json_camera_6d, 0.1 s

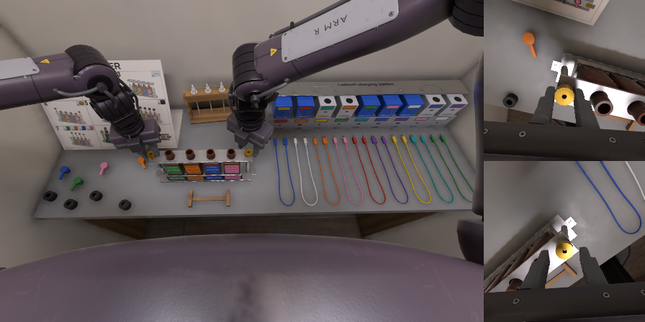R 20 -37 616, 0 48 88, 82 50 -28, 40. L -272 -23 629, 0 49 87, 98 -18 10, 25. Base. Camera 678, 0 -48 -88
{"right": {"position": [0.020, -0.037, 0.616], "rotation": [0.572, -0.721, 0.391, 0.820, 0.501, -0.278], "gripper": 0.040}, "left": {"position": [-0.272, -0.023, 0.629], "rotation": [-0.204, -0.856, 0.475, 0.979, -0.179, 0.098], "gripper": 0.025}, "base": [0.000, 0.000, 0.000]}

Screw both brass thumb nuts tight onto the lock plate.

{"right": {"position": [0.020, -0.030, 0.628], "rotation": [0.535, -0.742, 0.404, 0.845, 0.468, -0.260], "gripper": 0.040}, "left": {"position": [-0.273, -0.023, 0.630], "rotation": [-0.205, -0.857, 0.472, 0.979, -0.179, 0.101], "gripper": 0.018}, "base": [0.000, 0.000, 0.000]}
